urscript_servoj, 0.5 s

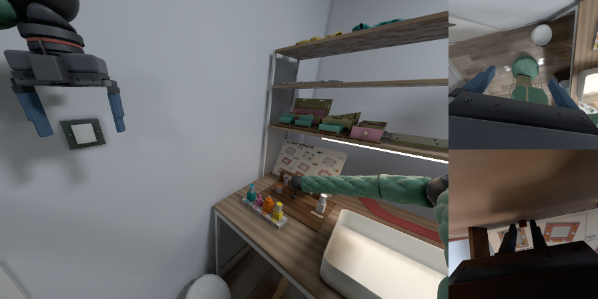R joints 92 70 -118 89 32 -72 -71, 800 -786 26, 33 -75 -57, 91 41 -1, 28. L joints 130 48 -86 120 -49 104 -101, 498 153 563, 0 0 -100, 0 -100 0, 110. Torso joints 606. Base. Camera 150 -28 625, 90 -26 -35, -27 -96 0
servoj([1.6137, 1.2217, -2.0591, 1.5618, 0.5536, -1.2528, -1.2388]) # right
rq_move(190) # right
servoj([2.2725, 0.8371, -1.4967, 2.1001, -0.8522, 1.8151, -1.7676]) # left
rq_move(0) # left
set_torso([0.606])
set_base([0.000, 0.000, 0.0000])

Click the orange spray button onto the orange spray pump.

servoj([1.6241, 1.2319, -2.0507, 1.6018, 0.5502, -1.2894, -1.2337]) # right
rq_move(237) # right
set_base([0.000, 0.000, 0.0002])
